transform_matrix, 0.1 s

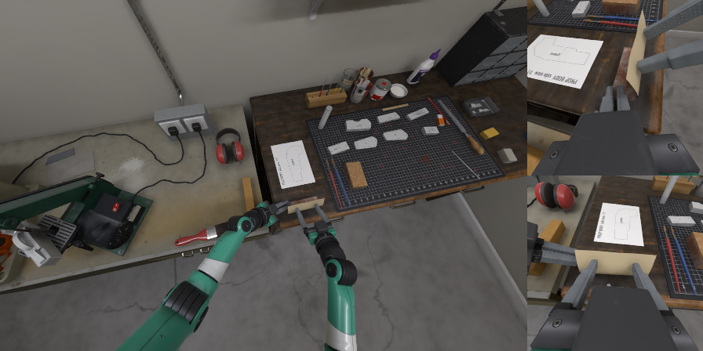R 418 -131 904, 76 29 -58, 35 -93 0, 62. L 434 -58 855, 50 -62 -61, -78 -63 -1, 5. Base. Camera 255 8 1606, 36 5 -93, 15 -99 0
right matrix: 0.543 0.355 0.761 0.418 0.208 -0.935 0.287 -0.131 0.813 0.003 -0.582 0.904; gripper: 0.062
left matrix: 0.379 -0.779 0.500 0.434 -0.478 -0.627 -0.615 -0.058 0.793 -0.006 -0.609 0.855; gripper: 0.005
base: 0.000 0.000 0.000

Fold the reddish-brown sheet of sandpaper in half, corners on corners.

right matrix: 0.606 0.355 0.712 0.434 0.227 -0.935 0.272 -0.125 0.762 -0.003 -0.647 0.886
left matrix: 0.384 -0.781 0.493 0.431 -0.481 -0.625 -0.615 -0.058 0.788 -0.001 -0.616 0.852; gripper: 0.008
